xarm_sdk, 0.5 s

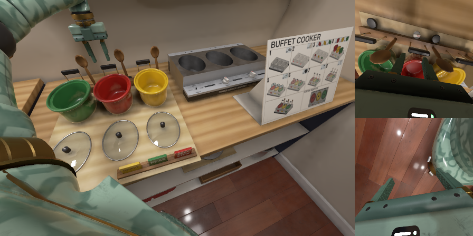R 83 -323 363, -26 0 -97, -1 100 0, 110. L 488 598 1010, -6 -5 -100, 73 -69 -1, 44. Base. Head 30 50. Camera 178 39 1263, 56 32 -77, 50 -87 0
right.set_servo_cartesian([82.7, -322.9, 362.8, 179.9, -14.9, -179.4])
right.set_gripper_position(850)
left.set_servo_cartesian([488.2, 598.2, 1010.2, -179.5, 4.7, 46.7])
left.set_gripper_position(338)
base.move(0.0, 0.0, 0.0)
head.move(30.1, 50.0)

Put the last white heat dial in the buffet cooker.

right.set_servo_cartesian([82.7, -323.1, 362.7, 179.9, -14.9, -179.4])
left.set_servo_cartesian([511.7, 622.9, 1010.8, -179.2, 4.0, 46.9])
base.move(0.0, 0.2, 0.0)
